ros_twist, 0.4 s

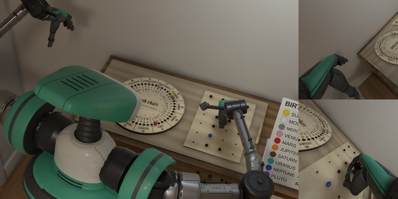R 596 -208 46, 0 1 -100, 89 45 1, 2, tips 18 34 106, 18 58 108, 7 44 67, -10 41 60, -21 40 54. L 431 397 287, 0 1 -100, -100 0 0, 96, tips 15 12 123, 21 -106 124, 4 -106 125, -13 -107 122, -28 -104 102. Base. Camera -614 -561 1414, 61 33 -72, 53 -85 5

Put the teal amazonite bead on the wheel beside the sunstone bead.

right_twist: {linear: {x: -0.004, y: 0.220, z: 0.002}, angular: {x: 0.00, y: 0.00, z: 0.00}}
right_gripper: {position: 0.000}
right_thumb: {thumb_x: 0.000, thumb_y: 0.000, thumb_z: 0.000}
right_index: {index_x: 0.000, index_y: 0.000, index_z: 0.000}
right_middle: {middle_x: 0.000, middle_y: 0.000, middle_z: 0.000}
right_ring: {ring_x: 0.000, ring_y: 0.000, ring_z: 0.000}
right_little: {little_x: -0.001, little_y: 0.002, little_z: -0.003}
left_twist: {linear: {x: 0.000, y: 0.000, z: 0.000}, angular: {x: 0.00, y: 0.00, z: 0.00}}
left_gripper: {position: 0.096}
left_thumb: {thumb_x: 0.000, thumb_y: 0.000, thumb_z: 0.000}
left_index: {index_x: 0.000, index_y: 0.000, index_z: 0.000}
left_middle: {middle_x: 0.000, middle_y: 0.000, middle_z: 0.000}
left_ring: {ring_x: 0.000, ring_y: 0.000, ring_z: 0.000}
left_little: {little_x: 0.000, little_y: 0.000, little_z: 0.000}
cmd_vel: {linear: {x: 0.000, y: 0.000}, angular: {z: 0.000}}
